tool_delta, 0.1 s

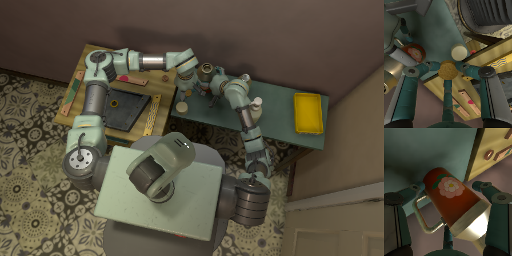R 60 1166 606, -41 72 56, -42 -69 58, 103, tips 0 -58 147, 52 30 147, -52 30 147. L -37 1097 525, 0 100 0, -28 0 -96, 35, tips 0 26 146, 22 -13 146, -22 -13 146. Base. Camera 1238, -1 95 31, 100 1 0

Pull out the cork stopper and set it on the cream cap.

R500500500500500500499t500500500i499500500m501500500 L485530546500500501485t500477489i473518484m525518484 B500500500
